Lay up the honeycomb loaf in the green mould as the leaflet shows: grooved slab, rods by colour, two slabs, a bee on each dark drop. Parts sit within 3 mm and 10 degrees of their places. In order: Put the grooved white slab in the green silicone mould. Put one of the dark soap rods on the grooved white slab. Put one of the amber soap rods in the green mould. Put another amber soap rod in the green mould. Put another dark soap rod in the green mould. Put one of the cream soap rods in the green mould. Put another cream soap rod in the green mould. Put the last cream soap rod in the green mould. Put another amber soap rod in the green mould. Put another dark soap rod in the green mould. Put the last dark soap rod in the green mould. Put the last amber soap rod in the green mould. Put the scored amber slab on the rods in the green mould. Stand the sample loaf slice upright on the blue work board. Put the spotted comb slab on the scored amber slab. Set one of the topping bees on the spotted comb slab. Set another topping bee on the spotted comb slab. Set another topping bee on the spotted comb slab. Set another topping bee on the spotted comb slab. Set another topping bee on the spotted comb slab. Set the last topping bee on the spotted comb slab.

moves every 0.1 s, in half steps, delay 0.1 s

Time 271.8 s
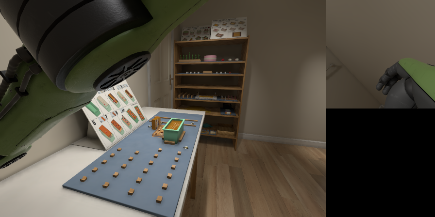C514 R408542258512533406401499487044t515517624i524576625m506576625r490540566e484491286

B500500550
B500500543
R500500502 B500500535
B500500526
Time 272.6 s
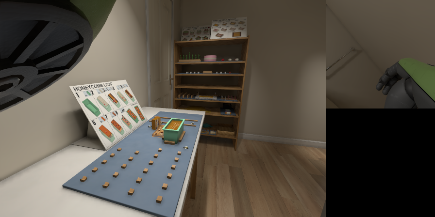C514 R413542223529533410405499469044t515517624i524576625m506576625r490540566e481491262

R500498502 B484500487
B475500481
B467501475
R501498506 B460501469
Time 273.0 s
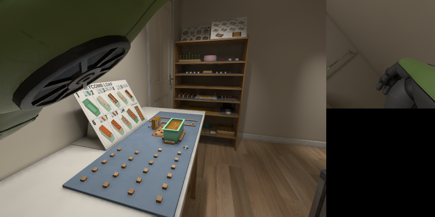C514 R412542238525533409404499473044t515517624i524576625m506576625r490540566e482491272

B453502465
B447502461
R501498504 B442502457
B437503454
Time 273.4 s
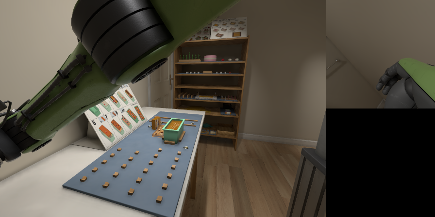C514 R415542279515533407401499484044t515517624i524576625m506576625r490540566e488491302

R502498502500502500500 B433503450
B430503449
B428503448
R504500500500500500500 B427504446
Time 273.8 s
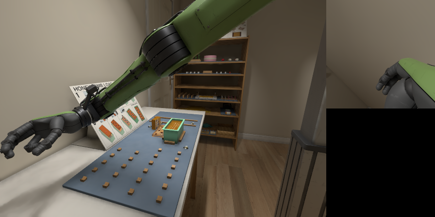C514 R428541341499532405400499501044t515517624i524576625m506576625r490540566e505491356

B427504446
R502498500 B429504448
B431503450
B433503452
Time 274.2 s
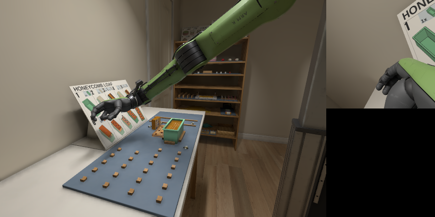C514 R447541391485532406401499515044t515517624i524576625m506576625r490540566e522491389

B437503454
B442503457
B448502462
R499500496 B454502467
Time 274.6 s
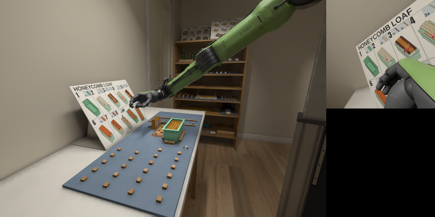C514 R471541436473532409404499528044t515517624i524576625m506576625r490540566e547491425

B461502471
B468501477
R499500496 B475501484
R497500494 B483501489
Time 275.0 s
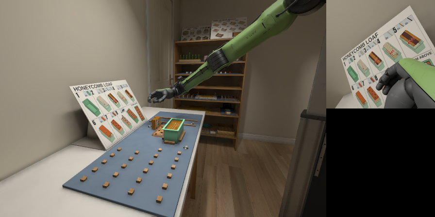C514 R489541461466532412407499536044t515517624i524576625m506576625r490540566e565491446

hold
hold
hold
hold
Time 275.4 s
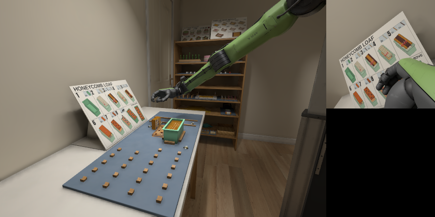C514 R492541464465532412407499537044t515517624i524576625m506576625r490540566e569491450

hold
hold
hold
R498500498
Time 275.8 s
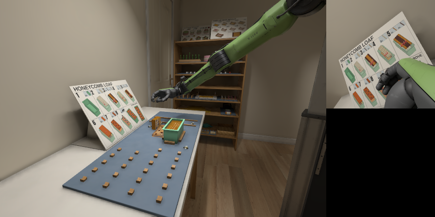C514 R492541465465532412407499537044t515517624i524576625m506576625r490540566e569491450

hold
hold
hold
R495502491498500500500 B500500500
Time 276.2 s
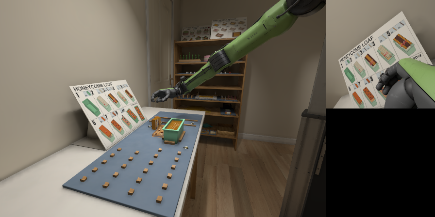C514 R492541465465532412407499537044t515517624i524576625m506576625r490540566e570491450

R490504483
R488504480498500502500
R490504485498500502500
R495502489
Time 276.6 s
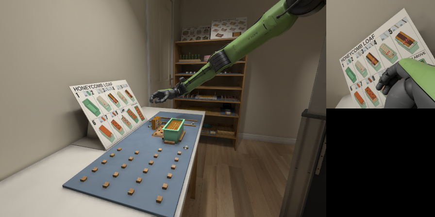C514 R490542462464531412407499537044t515517624i524576625m506576625r490540566e569492450

R499500496
hold
hold
R500504500
R500518500e500518500
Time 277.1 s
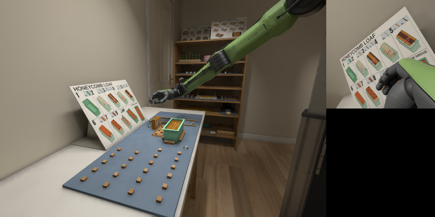C514 R489543461465530412407499537044t515517624i524576625m506576625r490540566e569492450

R500534500e500534500
R500546500e502544500
R500552500e502548500
R500548500e500546500
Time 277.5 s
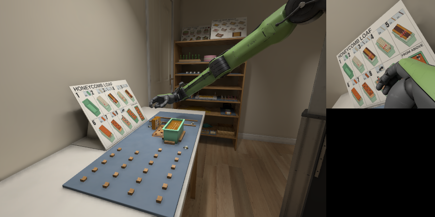C514 R489550461464531412407499537044t515517624i524576625m506576625r490540566e569498449

R500536500e500538502
R500516502e500520502
hold
hold
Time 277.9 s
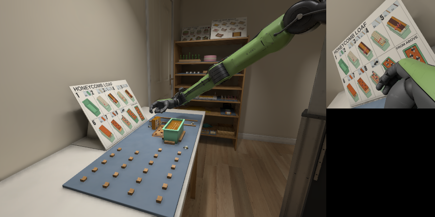C514 R489557461465530412407499537044t515517624i524576625m506576625r490540566e569506450

hold
R500502498
hold
R500514498504500497500
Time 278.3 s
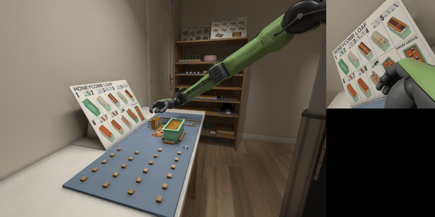C514 R489557461464530412407499537044t515517624i524576625m506576625r490540566e569506450

R500530498511502493500
R500542498517502490500
R500544498519502490500
R500538498519502492500
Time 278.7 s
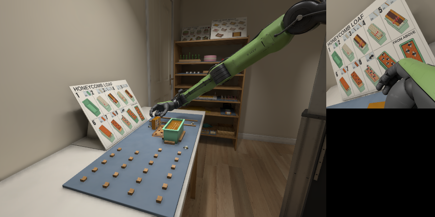C514 R489564460465540415407500538044t515517624i524576625m506576625r490540566e572507451

R500530498515502494500
R500522500513502496500
R500518500510502497500
hold
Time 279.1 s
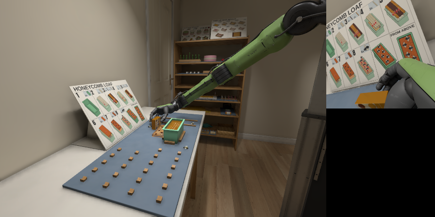C514 R489570460466550420408500539044t515517624i524576625m506576625r490540566e575507454

R500504500502500498500
hold
hold
hold
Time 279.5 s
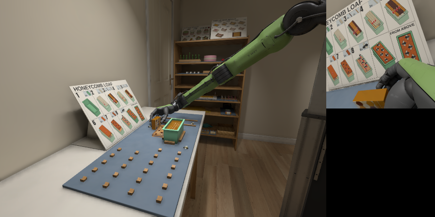C514 R489571460466552421408500539044t515517624i524576625m506576625r490540566e575507454

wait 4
Rt500505500i500495500m500495500
hold
Rt500505500i500495500m500495500
Rt500504500i500495500m500495500
Rt500504500i500495500m500495500
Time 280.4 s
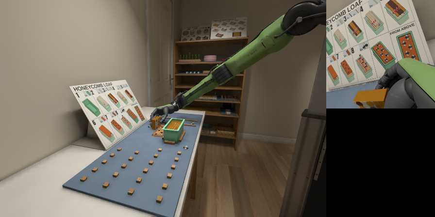C514 R489571460466552421408500539033t515522624i524571625m506571625r490540566e575507454

Rt500504500i500495500m500495500
Rt500505500i500495500m500495500
Rt500505500i500495500m500495500
Rt500505500i500495500m500495500
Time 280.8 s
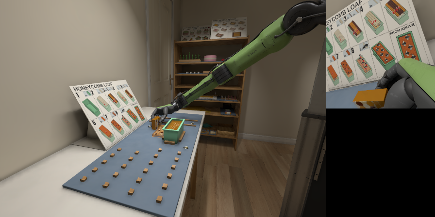C514 R489571460466552421408500539022t515527625i524565625m506564625r490540566e575507454

Rt500502500i500499500m500499500
Rt500509497i499497498m500497498r500500499
Rt501516495i499494498m500494497r500500497
R500496500498500502500t501518494i499492497m500492496
R500486500492500503500r500500497
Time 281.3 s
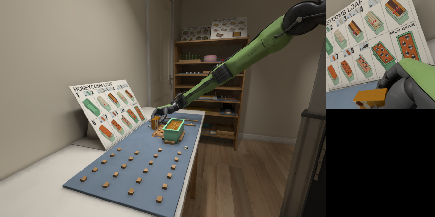C514 R489571460466552421408500539019t515529624i524563625m507563625r490540564e575507454

R493476495492496503500i499491497r500500497
R478470485504492502500m499492497
R461468475518488504500t502517495i499492498r500500497
R450466466532486504500
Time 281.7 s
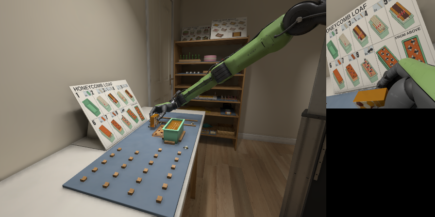C514 R486566458468551420407498536019t515529624i524563625m507563625r490540561e574505454

R445468457542486503500r500501497
R449470455544488503500
R457474456544490505500
R461478459546492506500r500501498
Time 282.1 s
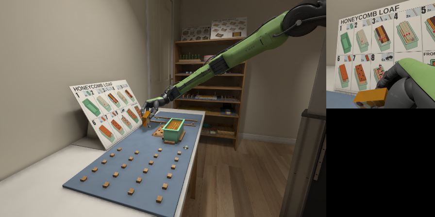C514 R476561450473571435404486525019t515529624i524563625m506563625r490541558e572495460

R467480460545494508500
R472484462545496508500
R478486463545498508500
R484490466545502510500
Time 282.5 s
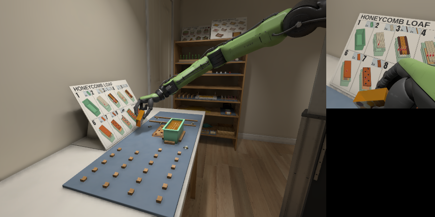C514 R469558442471587461404474514019t515529624i524563625m506563625r490542556e569486462

R490494468545504510500
R498498471543508509500
R503500476543512507500
R506502483542514505500
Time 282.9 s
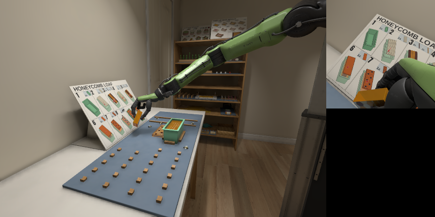C514 R467557437463593492407464507019t515529624i524563625m506563625r490542556e568484462

R510506487540518499500
R511508489537522493500
R513510492536524486500
R515512494533524478500
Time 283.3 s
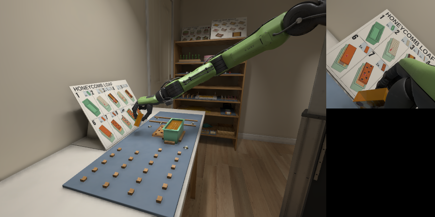C514 R470558436466591524408463510019t515529624i524563625m506563625r490542556e570496458

R517514496530522471500
R518514498524520467500
R518512500521518464500
R518510498517514464500
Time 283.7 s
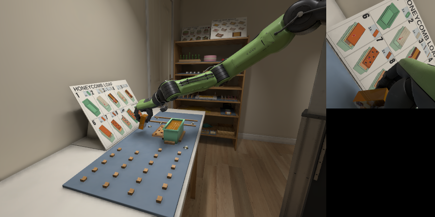C514 R474561436491588546404480519019t515529624i524563625m506563625r490542556e568508446

R518510498512510469500
R514514498504506480500
R508516499501504490500
hold
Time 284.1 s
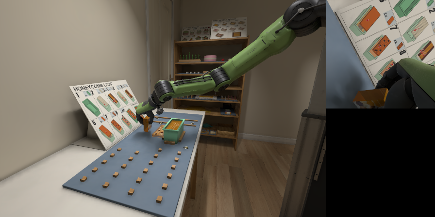C514 R478564436511585552403497524019t515529624i524563625m506563625r490542556e564513436

R500502500500500498500
hold
hold
R500504500498500502500
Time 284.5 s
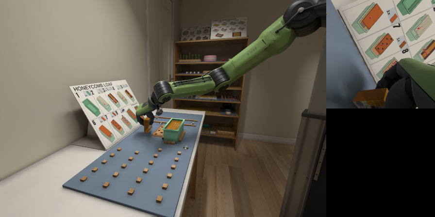C514 R478565436512585552403499525019t515529624i524563625m506563625r490542556e563513435

R500508500
R502512500498502502500
R502510498498502502500
R502510498
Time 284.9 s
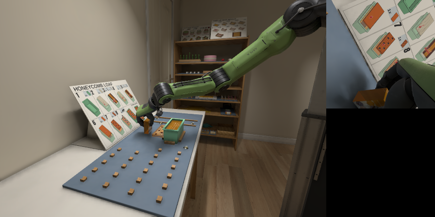C514 R478567436512586550403498525019t515529624i524563625m506563625r490542556e564513434

R500508500498500500500
hold
hold
hold
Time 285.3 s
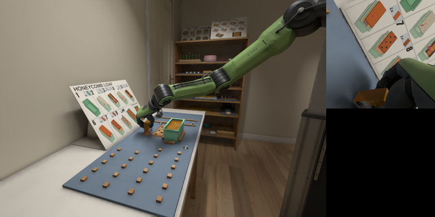C514 R478569436512586550403499526019t515529624i524563625m506563625r490542556e564514434

Rt501509498i499495499m500496499
Rt500501500i500499500m500499500
Rt500498500i500501500m500501500
Rt500497500i500503500m500503500
Rt500497500i500504500m500504500
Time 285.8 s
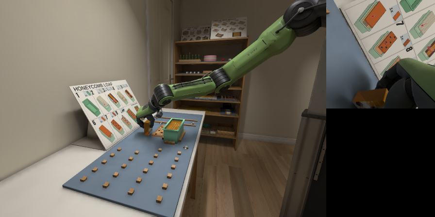C514 R478569436512586550403499526023t515527624i524564626m506564625r490542556e564514434

Rt500493500i500509500m500508500r500499502
Rt500492500i500510500m500510500r500499505
Rr500498506
Rr500499506
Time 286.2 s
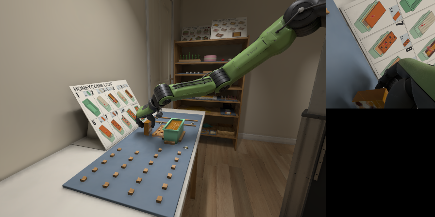C514 R478569436512586550403498526039t515520624i524574626m506574625r490541559e564514434

Rr500499505
hold
Rr500500502
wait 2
R502488500502500500500
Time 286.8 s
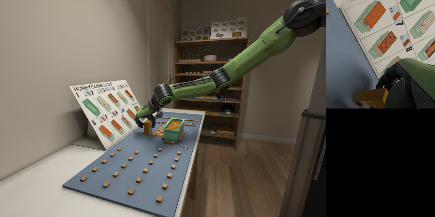C514 R478569436512586550403499526044t515518624i524576626m506576625r490540566e564514434

R502474498504500500500
R500460498506500501500
R500456498506500501500
R500458500506500501500
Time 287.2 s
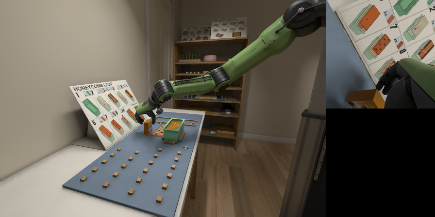C514 R478562436511585552403497525044t515517624i524576626m506576625r490540566e564513435

R500466500506500499500
R500480500
hold
hold
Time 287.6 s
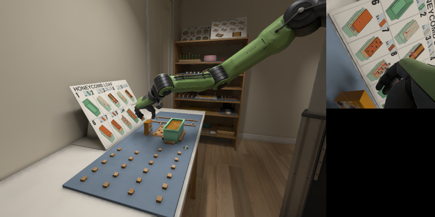C514 R478557436511583555403497525044t515517624i524576626m506576625r490540566e563511437

hold
R490494501499492508500t500509500i500491500m500491500
R480488501500482518500t500512500i500487500m500488500
R471484502499472524500t500512500i500487500m500487500
R466482498497464528500t500510500i500493500m500494500
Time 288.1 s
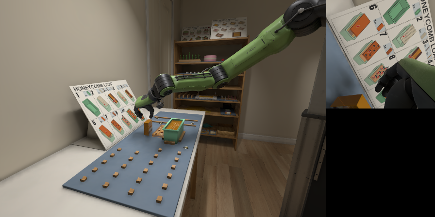C514 R476555436503583555402491519029t515524624i524569626m506569626r490540566e564509440

R467482494495458528500t500503500i500495500m500494500
R473488491493454523500t500503500
R479494489492450517500t500502499i499497499m500497499
R485498488488448513500t500509497i499495498m500496498r500500498
